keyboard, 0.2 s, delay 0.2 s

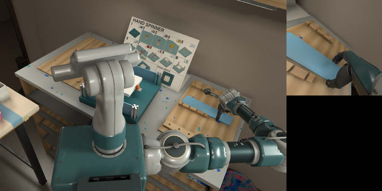R 467 835 788, 1 100 0, 55 -1 84, 64, tips 16 6 125, 24 85 125, 7 85 125, -10 40 62, -21 40 56. Base. Camera 1708, 6 68 73, 100 -9 0

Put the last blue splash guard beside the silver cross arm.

> d16 s9 x15
